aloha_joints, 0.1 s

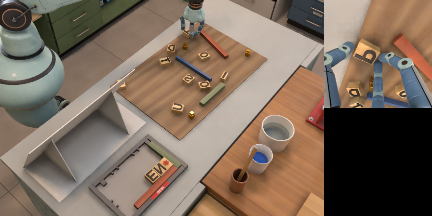R joints 39 66 39 5 70 59, 526 -437 32, -1 0 -100, -15 -99 0, 36, tips 0 -58 147, 9 5 147, -8 5 147. Torso joints 279. Base. Camera -575 -1094 1116, 49 37 -79, 61 -79 1
[0.673, 1.145, 0.676, 0.082, 1.223, 1.025, 0.25, 0.000, -0.058, 0.147, 0.009, 0.005, 0.147, -0.008, 0.005, 0.147, 0.279, 0.000, 0.000, 0.000]

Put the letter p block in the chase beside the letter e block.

[0.673, 1.144, 0.677, 0.082, 1.222, 1.025, 0.20, 0.000, -0.047, 0.147, 0.009, 0.005, 0.147, -0.009, 0.006, 0.147, 0.279, 0.000, 0.000, 0.000]
